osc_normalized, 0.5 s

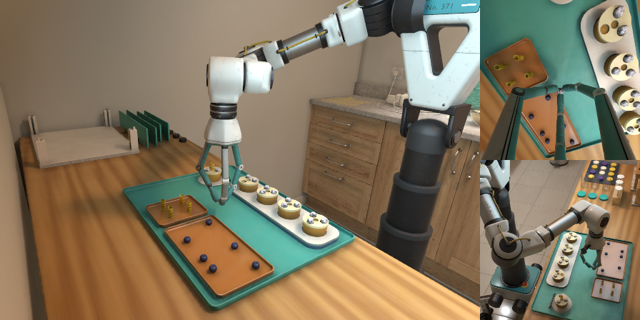R 536 -208 56, 1 0 -100, -59 81 0, 11, tips 0 -11 199, 10 6 199, -10 7 199. Base. Camera 901 371 414, -55 -76 -35, -82 57 4

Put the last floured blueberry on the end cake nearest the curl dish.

[-0.558, -0.342, 0.065, 0.000, 0.000, 0.000, 1.00, 0.000, 0.000, 0.000, 0.000, 0.000, 0.000, -0.007, -0.010, -0.002, 0.000, 0.000, 0.000]
